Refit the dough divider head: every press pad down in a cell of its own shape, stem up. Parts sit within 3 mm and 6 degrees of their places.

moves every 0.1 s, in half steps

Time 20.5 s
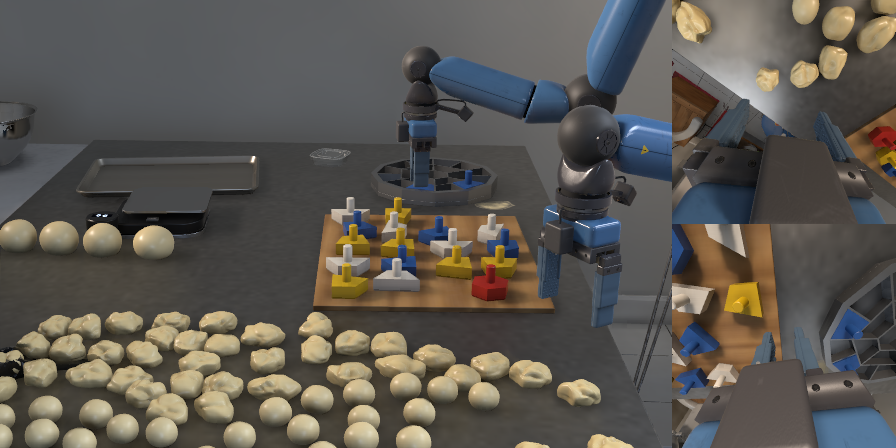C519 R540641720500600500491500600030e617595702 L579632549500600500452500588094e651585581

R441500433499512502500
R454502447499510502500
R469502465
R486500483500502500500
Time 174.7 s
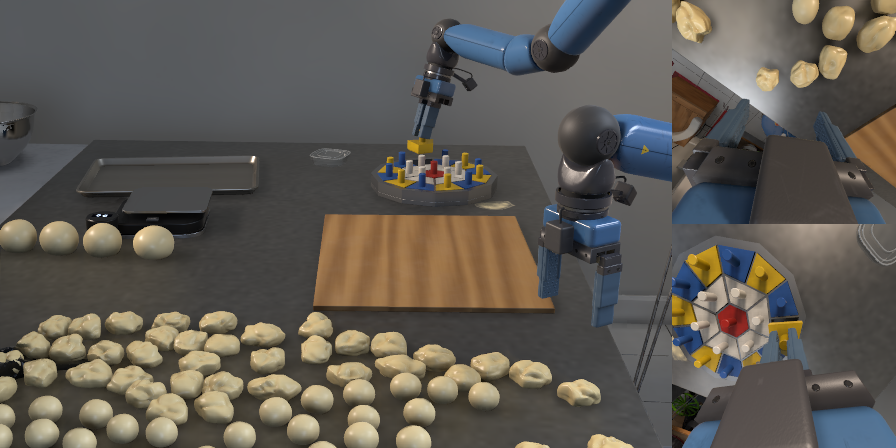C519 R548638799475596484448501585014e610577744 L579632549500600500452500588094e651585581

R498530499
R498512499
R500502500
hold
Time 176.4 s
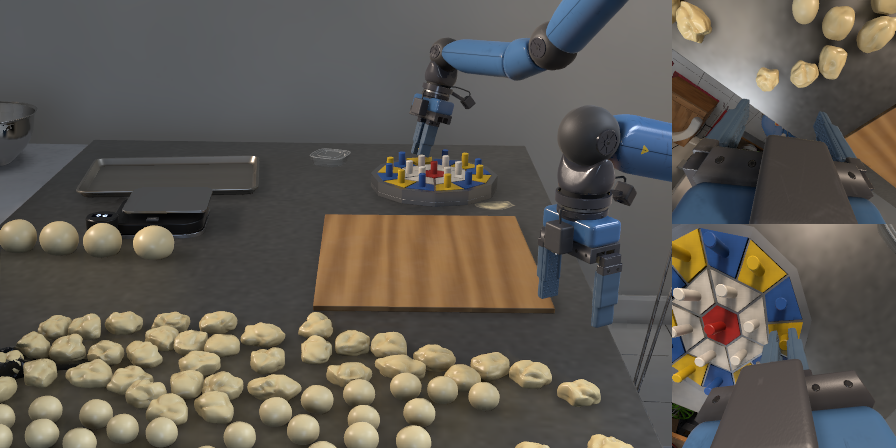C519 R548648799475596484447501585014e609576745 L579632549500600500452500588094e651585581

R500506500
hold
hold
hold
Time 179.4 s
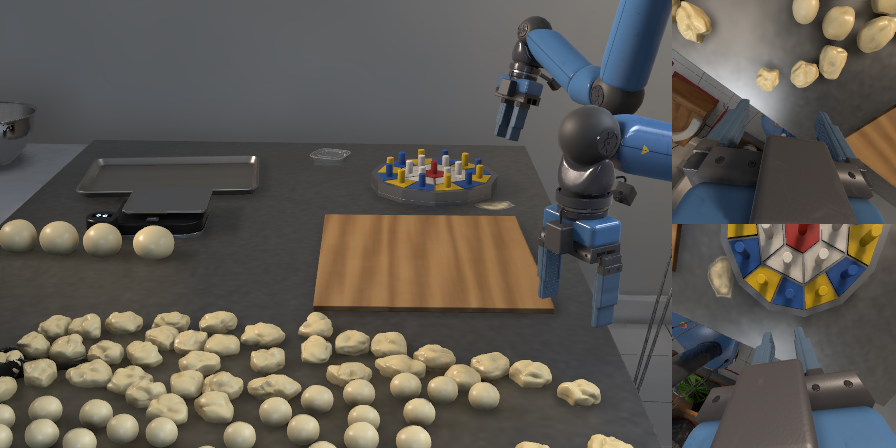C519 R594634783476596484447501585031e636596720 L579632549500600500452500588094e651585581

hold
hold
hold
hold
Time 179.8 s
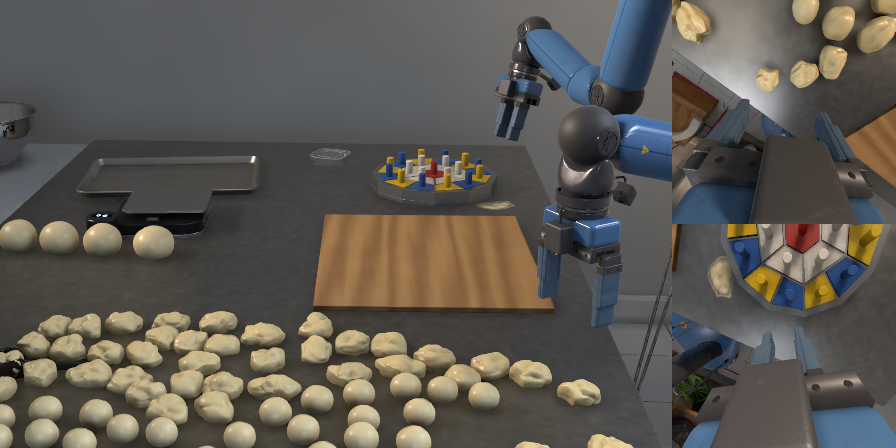C519 R594634783476596484447501585031e636596720 L579632549500600500452500588094e651585581

done
